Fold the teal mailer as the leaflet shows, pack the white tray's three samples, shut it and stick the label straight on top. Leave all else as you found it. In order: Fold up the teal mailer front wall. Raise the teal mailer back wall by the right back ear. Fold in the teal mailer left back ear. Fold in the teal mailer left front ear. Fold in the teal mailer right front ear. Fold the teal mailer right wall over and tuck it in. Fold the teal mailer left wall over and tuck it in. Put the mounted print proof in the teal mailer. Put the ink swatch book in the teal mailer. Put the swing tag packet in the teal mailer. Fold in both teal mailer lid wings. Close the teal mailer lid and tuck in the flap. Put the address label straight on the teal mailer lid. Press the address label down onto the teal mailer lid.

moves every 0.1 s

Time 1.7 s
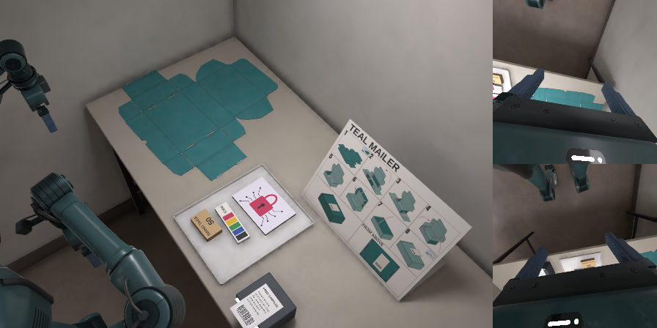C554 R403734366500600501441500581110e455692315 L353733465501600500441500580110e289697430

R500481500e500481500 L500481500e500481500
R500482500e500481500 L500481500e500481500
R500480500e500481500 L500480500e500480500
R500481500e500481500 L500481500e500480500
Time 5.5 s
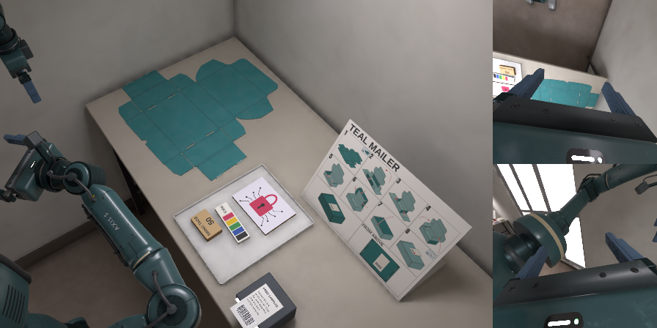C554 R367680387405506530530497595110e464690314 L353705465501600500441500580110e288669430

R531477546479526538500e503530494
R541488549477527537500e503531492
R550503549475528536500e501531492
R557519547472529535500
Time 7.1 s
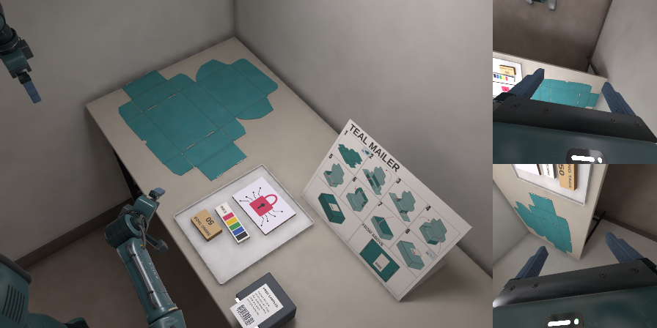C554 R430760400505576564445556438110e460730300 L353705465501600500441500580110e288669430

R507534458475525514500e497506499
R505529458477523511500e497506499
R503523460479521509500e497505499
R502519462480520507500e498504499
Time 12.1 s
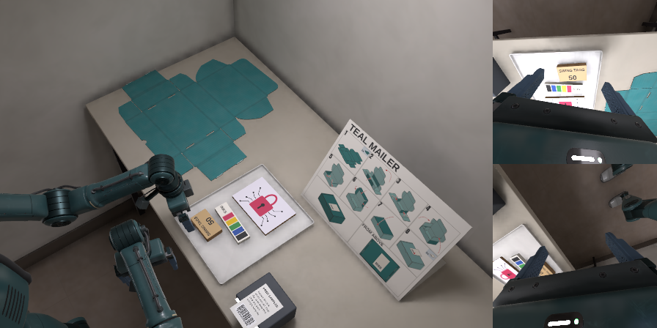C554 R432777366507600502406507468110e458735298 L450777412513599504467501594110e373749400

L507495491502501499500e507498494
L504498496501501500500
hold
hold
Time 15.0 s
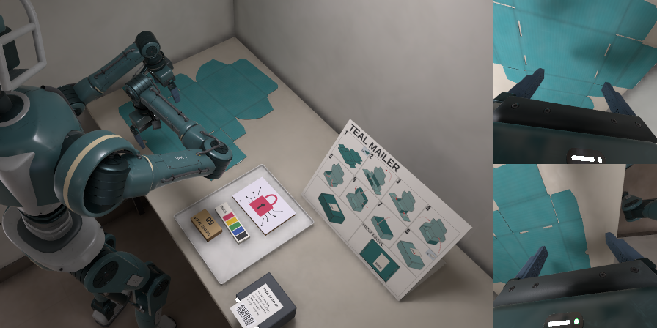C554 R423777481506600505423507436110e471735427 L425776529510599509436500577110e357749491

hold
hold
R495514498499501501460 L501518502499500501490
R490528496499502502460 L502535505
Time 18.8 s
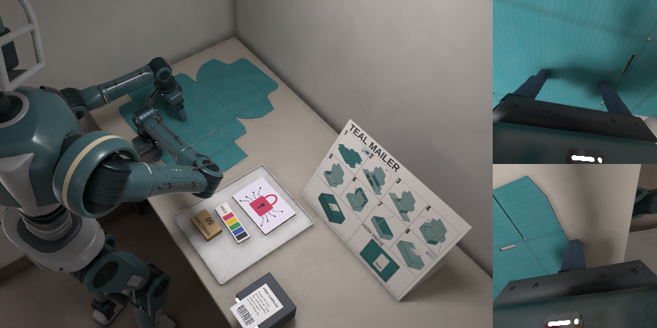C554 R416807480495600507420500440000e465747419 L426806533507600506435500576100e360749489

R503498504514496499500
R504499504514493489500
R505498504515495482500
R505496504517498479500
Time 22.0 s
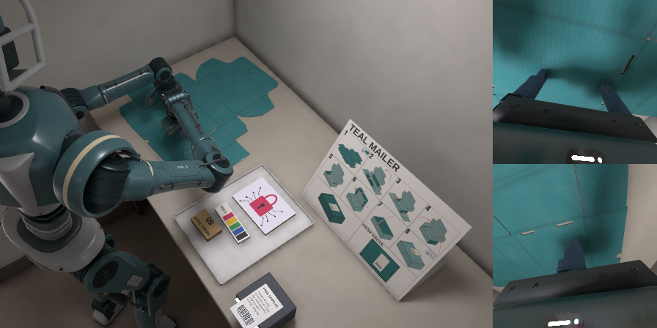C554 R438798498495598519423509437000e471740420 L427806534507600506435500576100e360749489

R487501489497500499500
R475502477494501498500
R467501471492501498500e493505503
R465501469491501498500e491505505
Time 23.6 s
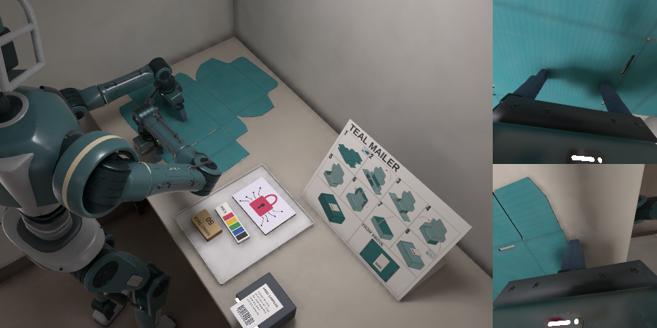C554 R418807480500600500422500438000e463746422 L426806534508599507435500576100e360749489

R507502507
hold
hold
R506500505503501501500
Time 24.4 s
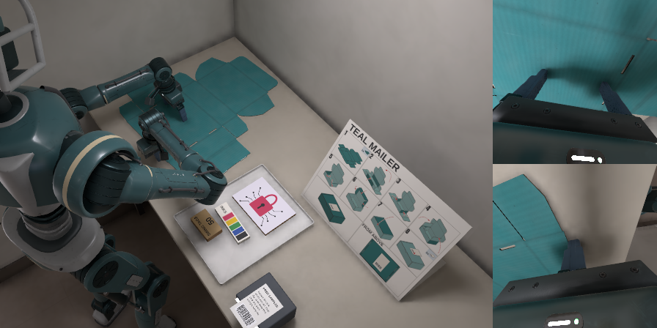C554 R418806480492599514422503437000e467747415 L427806534508599507435500576100e360749489

R506499505514494490500
R507499506516495482500
R507498506518498479500
R507495507518500480500
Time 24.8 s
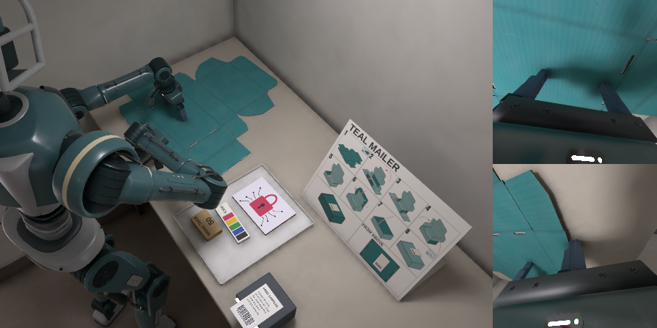C554 R419805481514592536431535437000e468748412 L426806534508599507435500576100e360749489

R507491507516501483500
R506486507509504489500
R506483507501507496500
R509482510496505501500
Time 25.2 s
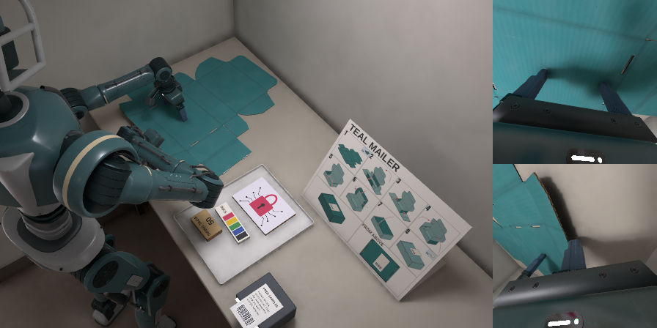C554 R421801482526587541432547444000e465750414 L427806534507600506435500576100e360749489

R513482514494502504500
R517484517493501506500
R519486519493500508500e513485508
R522490521495500509500e513485505
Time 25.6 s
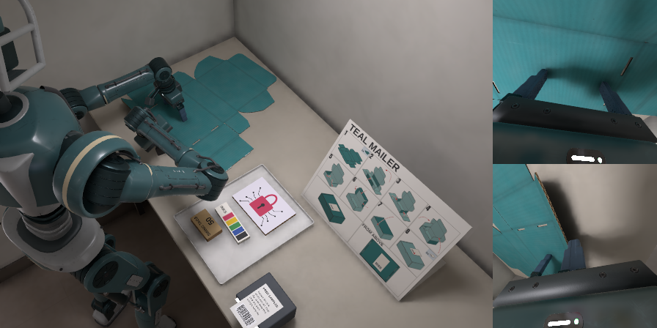C554 R426794487517593531428534439000e468745417 L426806534508599507435500576100e360749489

R523494522496499509500
R523499521497499509500
R522503519497500510500
R520505517496500509500
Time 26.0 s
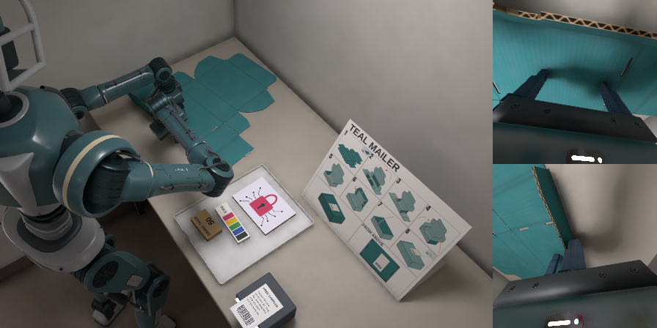C554 R433794494505596527426522437000e472741418 L426806534507600507435500576100e360749489

R519508516495500508500
R517512514495500506500
R514513510495500505500
R509510506
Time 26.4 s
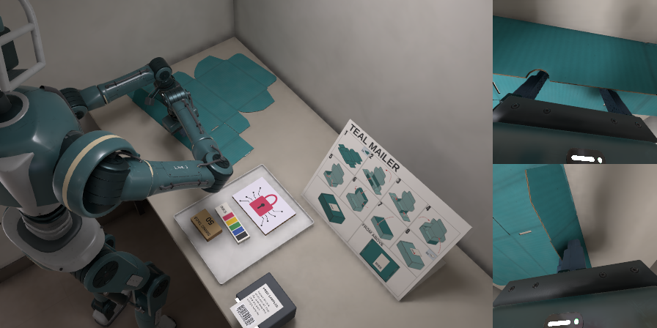C554 R439797499495598520425509435000e471740420 L426806534507600506435500576100e360749489

hold
hold
hold
R503496500500499498540 L496509498
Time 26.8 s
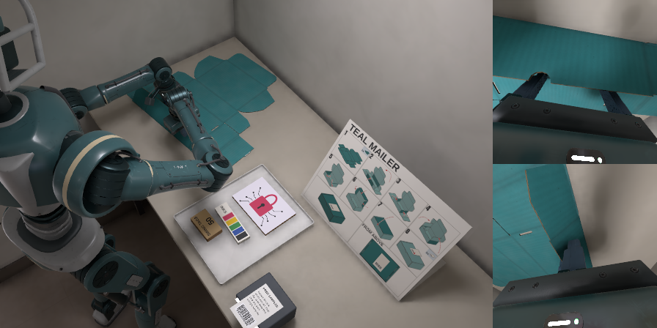C554 R440798499495598520425510435000e471740421 L426806534507600506435500576100e360749489

R504489501500497497540 L496507498
R507480501501498496540 L496506497
R506475499501500497540
R505473496501503498540 L495506495499502501500
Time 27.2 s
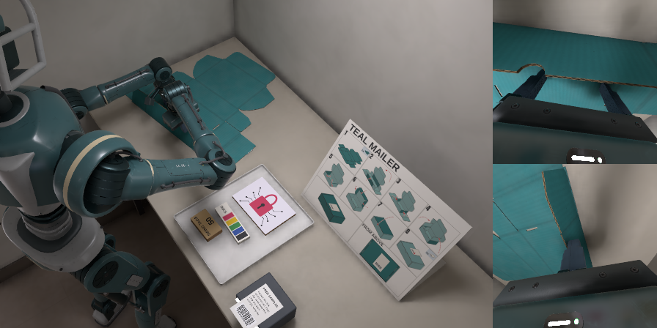C554 R441790498499598520426513434002e473738421 L426806533507600506435500576100e360749489

R504473494500506499540 L494506492499504501500
R505477492500511500540 L493506491499505501500
R506482492500514501540 L493506490499504501500
R506488492500515502535 L493506490499504501500
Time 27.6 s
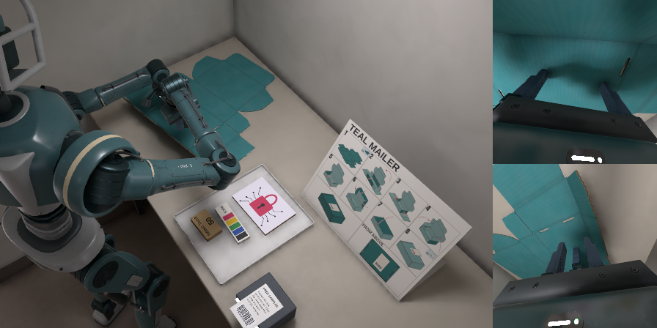C554 R443781495502598521416513447039e476735419 L425806531508600506439500580100e357751488

R506492493501515502500 L494506490499505501500
R506495494501515502500 L494506490499505501500
R506495494501515502500 L494506490499504501500
R506495494501515502500 L495506492499503501500
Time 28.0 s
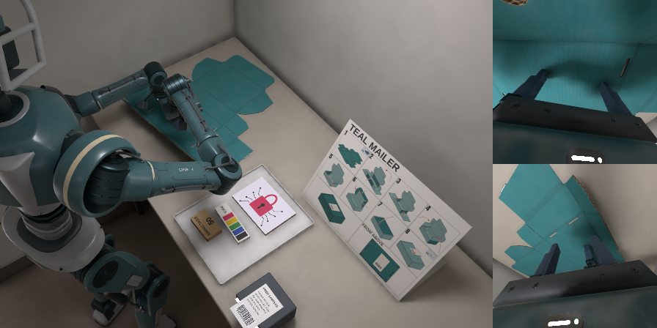C554 R446778492503598522406510467060e477736416 L423806528508600506444500583100e354753486

R506495494501515502500 L496507495
R506496494500515501500e503500495 L498510498
R505497494500514501500e503499496 L498513500
R503498497500509501500
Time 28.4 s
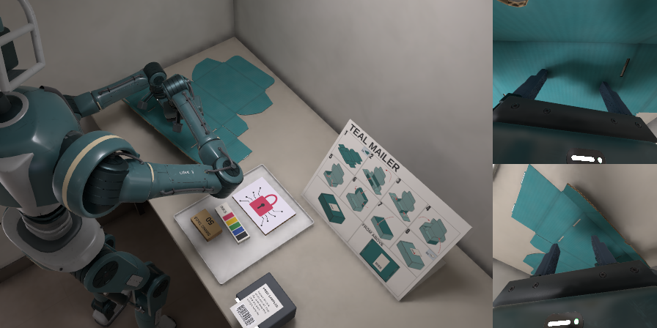C554 R448776489506597522401509487060e478736414 L423806528508600505445500583100e354753486

L498513500
hold
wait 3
R501501502
R502501503
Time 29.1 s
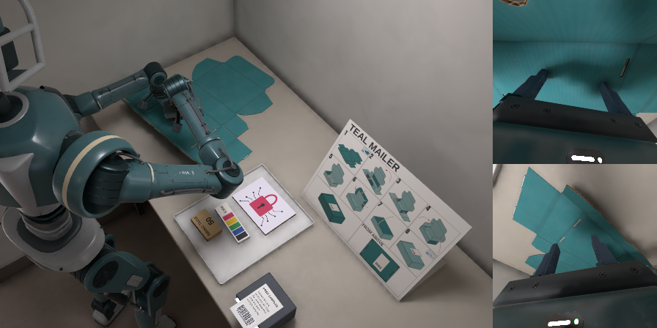C554 R448776489506597522401508488060e478737414 L423806528507600505445500583100e355753486

hold
hold
hold
R518504502500508501500 L498511500
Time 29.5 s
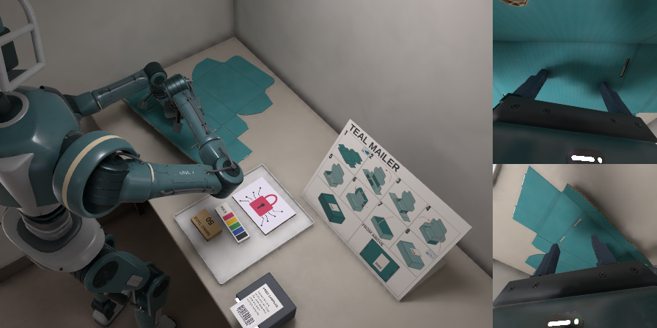C554 R448776490506597522401508488060e478736414 L423806528507600505445500583100e355753486

R537508503499517502500 L498510500
R550511503499523502500 L499509500
R552512503499525502500
R553515503498525502500
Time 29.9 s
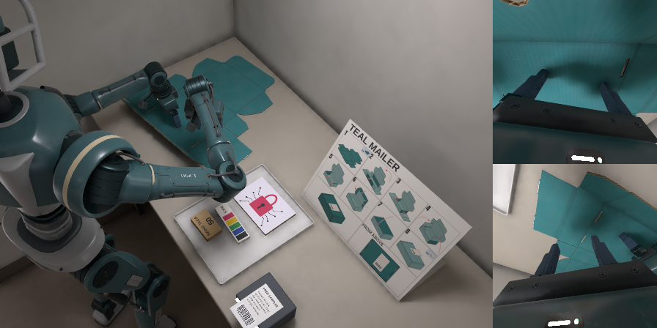C554 R466780490509598518402506517060e480736410 L423806528507600505445500583100e355753487

R551519505499525502500
R546525507500525501500
R541530509500524500500
R537533510500523500500
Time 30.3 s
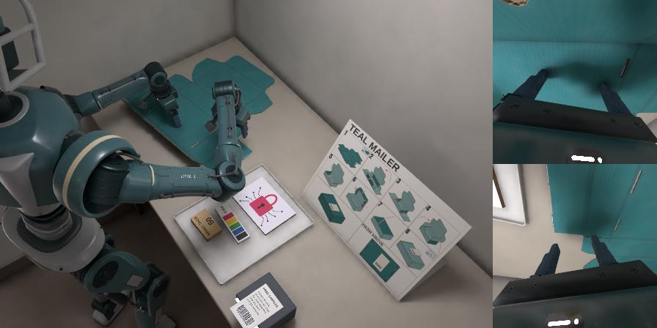C554 R486789493512598513414504551060e479737412 L423806528507600505445500583100e355753486

R535533509500522500500
R526530507501517500500
R516525505501510499500
R507521503500504499500
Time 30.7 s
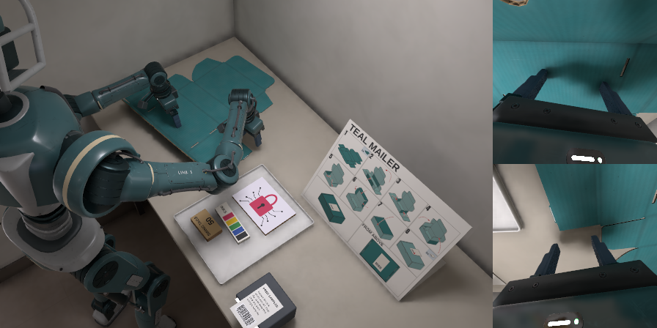C554 R497802495515598510429503570060e475738418 L423806528507600505445500583100e355753486

R502517501
R497511498
R494505495500500500500
R492502491500502500500
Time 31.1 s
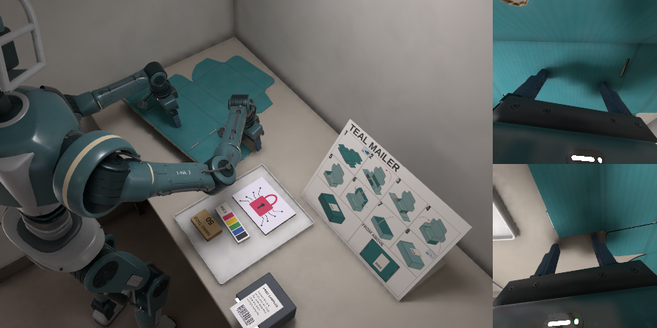C554 R496806494515598510430504571060e473740417 L423806528507600505445500583100e355753486

R492501487500504500500
R491502485500506500500
R490503484499506501500
R489503485499505501500e504503485
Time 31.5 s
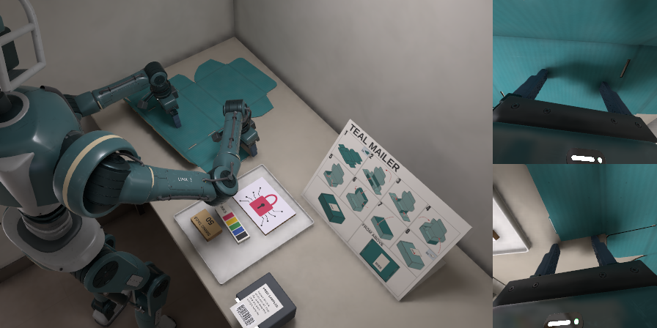C554 R493806488517598509436504576060e475743410 L423806528507600505445500584100e355753487

R490502486499505501500
R493502491
R497500497499501501500
R499490506499499502500
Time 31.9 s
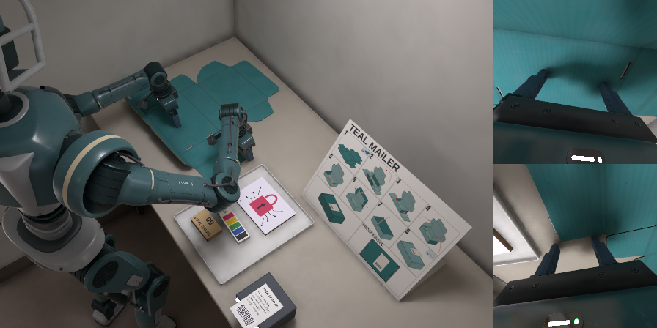C554 R491806484517598509440503580060e476743407 L423806527507600505446500584100e355753487

R499480514499498504500 L498510500
R495483528499497507500 L498513500
R490495538498497510500 L498515500
R487502543497497512500 L498516500
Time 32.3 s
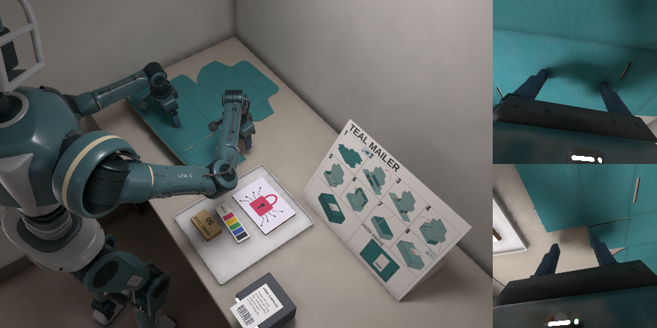C554 R488801494507599507437499578060e473739418 L423806527508600505446500584100e355753487

R488502540498497511500
R493501526499498507500
R498502510
hold
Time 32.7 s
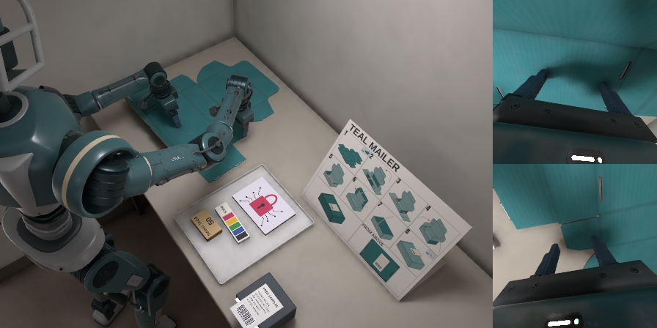C554 R485801505496600505435494576060e466734432 L423806527507600505446500584100e355753487

hold
hold
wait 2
R502503501
hold
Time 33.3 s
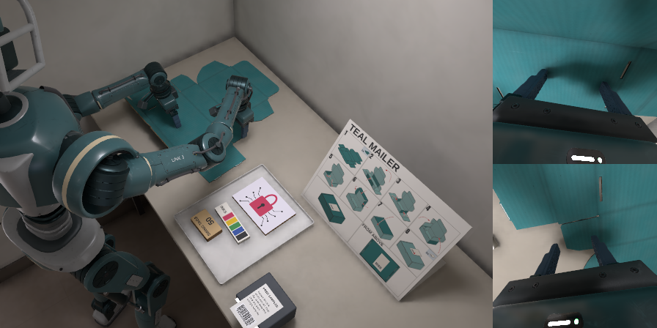C554 R485801505496600505435494576060e466734432 L423806527507600505446500584100e355753487

R501502501
hold
hold
R501508502500499500500
R501515503
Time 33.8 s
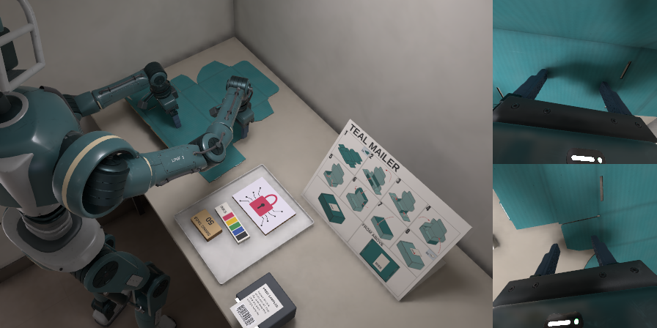C554 R485802505496600505435494576060e466734432 L423806527507600505446500584100e355753487

R501518503
R501516503499499500500
R501511503
hold
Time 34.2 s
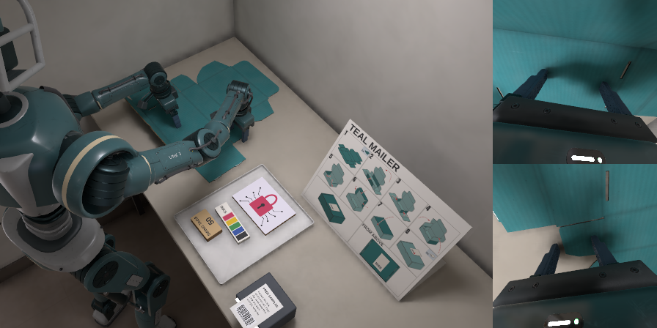C554 R485807505496600504434494575061e463733436 L423806527508600505446500584100e355753487

hold
R498503506
R495502509
R494502510
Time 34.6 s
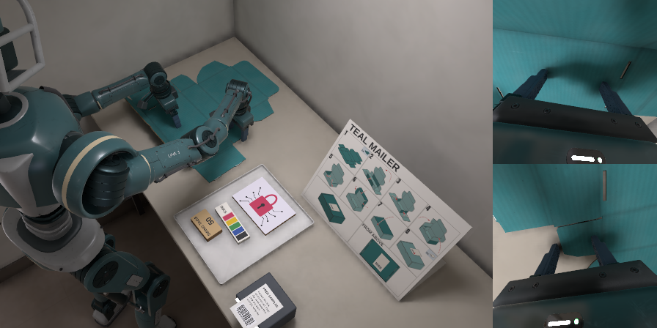C554 R484807506497600504434495575061e462732437 L423806527507600505446500584100e355753487

R496502507
hold
hold
R499501505503500499500
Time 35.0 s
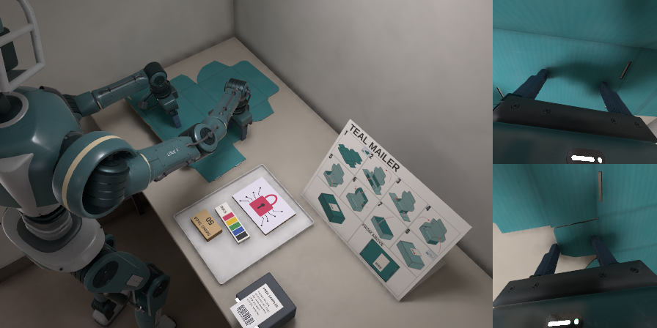C554 R483807507497600504434495575061e461732439 L423806527507600505446500584100e355753487

R499500504505500496500
R498500503508500492500 L498516500
R498500503510501491500
R498498504511504497500
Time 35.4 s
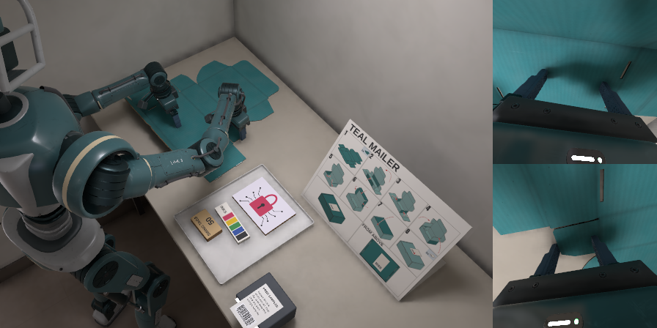C554 R484807508508599514434495575061e465738429 L423806528507600505445500584100e355753487

R498496505511507505500
R497493505515505513500e513509474
R496490505520502517500
R496487505521500518500
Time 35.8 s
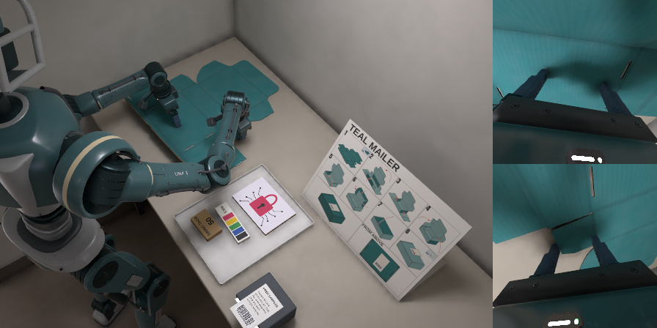C554 R484803508497594534442471576062e470743418 L423806528507600505445500584100e355753487

R495485505519500515500
R494486506515501506500
R494488507510502498500
R497490512506503496500
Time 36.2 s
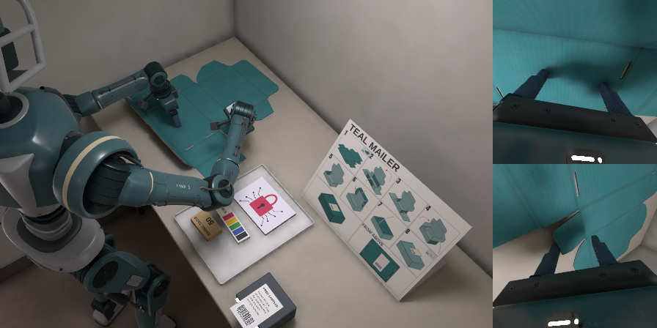C554 R483797509490584553446451568061e472746408 L423806528507600505445500584100e355753487

R501492514505504496500
R502495512
hold
hold
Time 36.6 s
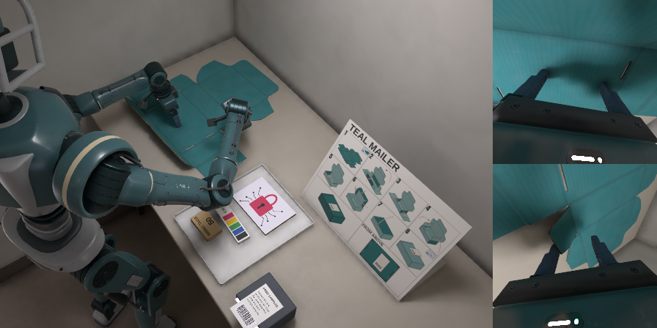C554 R484794512495582556446450568061e471747409 L423806528508600505445500583100e355753487

hold
R501502502500500500460
R501502502500500500460
R501502502500500500460
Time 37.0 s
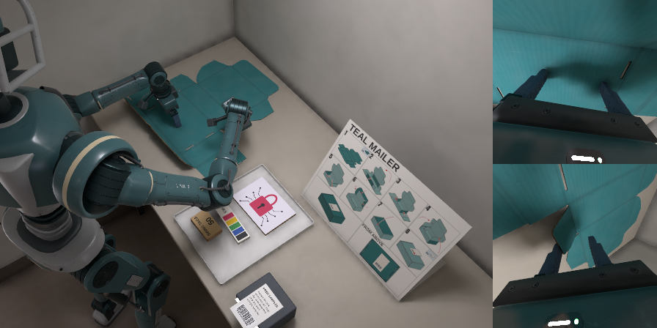C554 R484794512495582557446450568050e471747409 L423806528508600505445500583100e355753487

R500502501500500500460
R500502501500500500463
hold
hold
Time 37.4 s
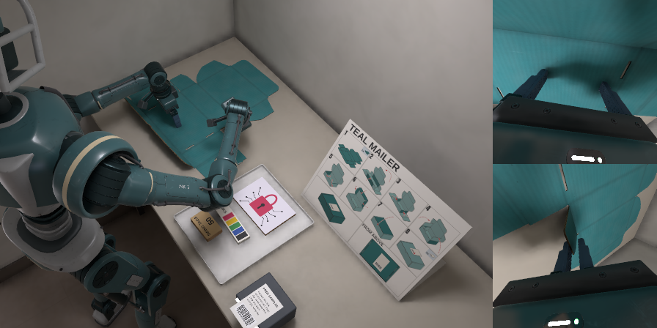C554 R484794512495582557446450568010e471747409 L423806528507600505445500583100e355753487

R501502502
hold
hold
hold
hold
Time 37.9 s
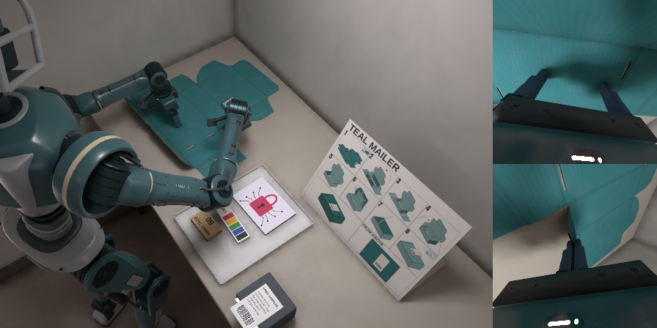C554 R483794512495582558446449567002e471747409 L423806528508600505445500583100e355753487

R501502501497500499500
R496498502492498494500
R490493502486496489500
R484490501482495487500
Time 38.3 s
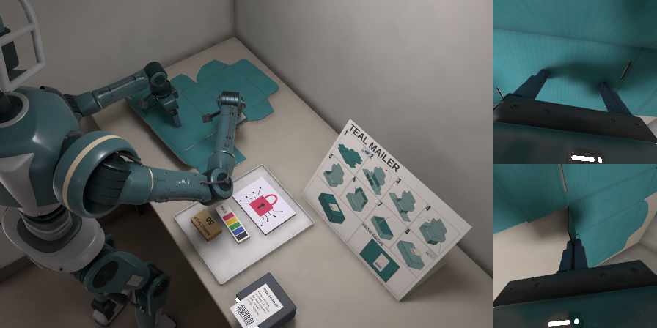C554 R481792513504588548440464571002e471745413 L423806528507600505445500584100e355753487

R479489498481496487500
R475491495482498489500
R472493492483500492500
R471498488486501495500
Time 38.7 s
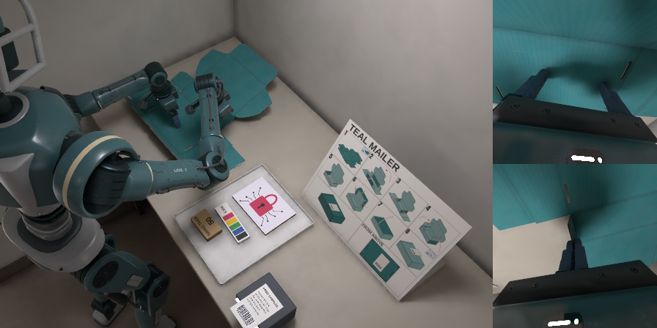C554 R473789511520594527437491577003e469741422 L423806527507600504446500584100e355753487

R470502486488500497500
R470508483492500499500
R471514482494499501500
R474520483496498501500
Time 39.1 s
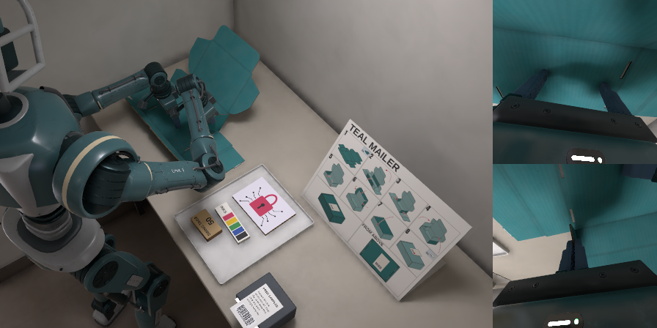C554 R463790505525595521438499579003e466743423 L423806527507600505446500584100e355753487

R478524485497498501500
R482525488
R485526491497498501500
R489525493e496506495
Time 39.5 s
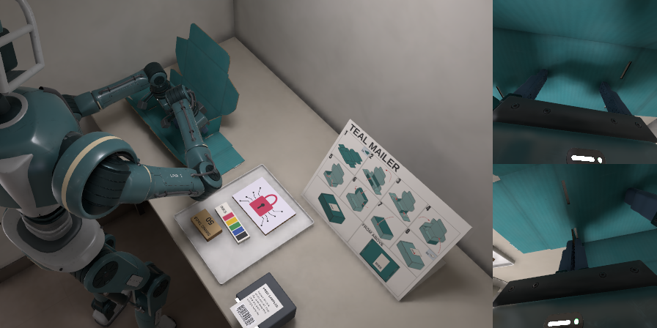C554 R456796500527594522438499579003e464748419 L423806527508600505446500584100e355753487

R492523495e498504497
R496517498
R498514500
hold
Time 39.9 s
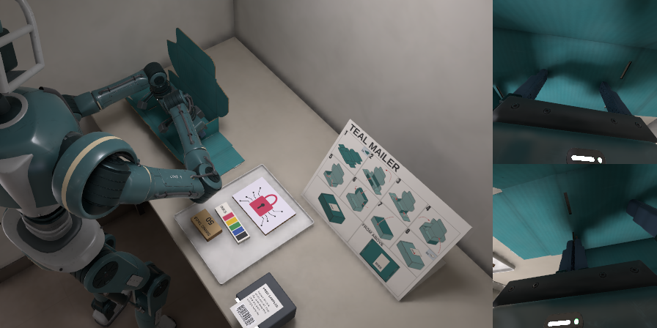C554 R455798499526594522437500578002e464749418 L423806527508600505446500584100e355753487

hold
L498499502500494500480
L498483504501493499500
L498472511505503498500
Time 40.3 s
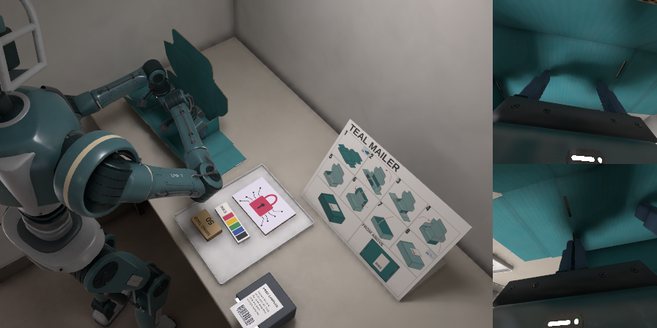C554 R455799500526594521437500578002e464749418 L423802528508599506443499582084e354754487

L494471516509515497500
L492479519511522497500
L492485520512524498500
L492487520511525498500
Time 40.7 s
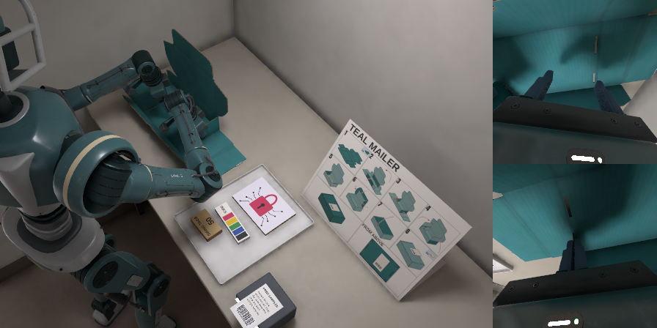C554 R455799500526594521437500578002e464749418 L420794535515597517466489593080e346754491

L493486521511525498500
L492487521511525498500
L492488520511524498500
L492490521511524499500
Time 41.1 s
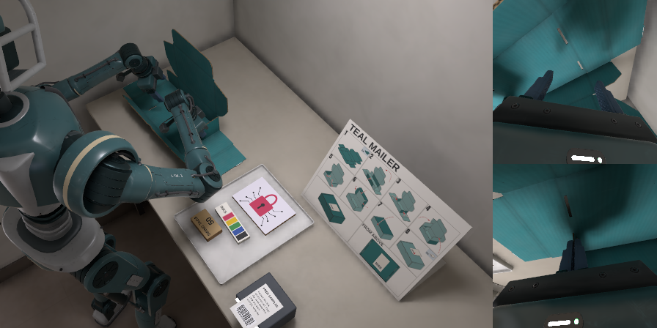C554 R455799500525594521437500578002e464749418 L416787545527593526505472596080e337752497

L494493523511525500500
L496498527512525501500
L498505530512524503500
L500510532511524504500
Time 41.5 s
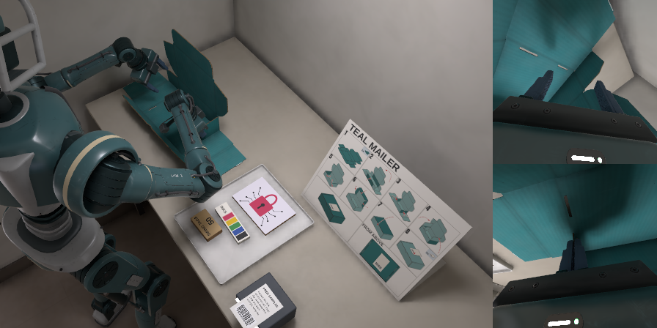C554 R455799500526594521437500578002e464749418 L414787556535589530539457582080e331748502

L501512531511522504500
L501509520507514503500
L500504507
hold
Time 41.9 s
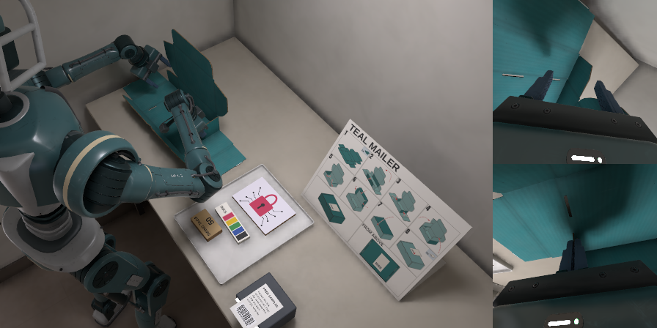C554 R455799500526594521437500578002e464749418 L414789563537588531553453570080e331745505

hold
L500501501500500500500
hold
L502506502
L504516505501499499500
